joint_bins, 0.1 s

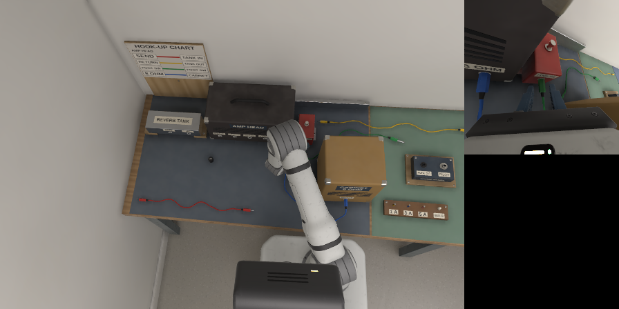R joints -25 56 121 66 -48 128, 567 70 64, 59 -47 -66, -4 -83 56, 32. Torso joints 596. Base. Camera -47 175 1609, 34 11 -93, 7 -99 -10

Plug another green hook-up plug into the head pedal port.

123 116 132 148 127 127 73 128 128 128 128
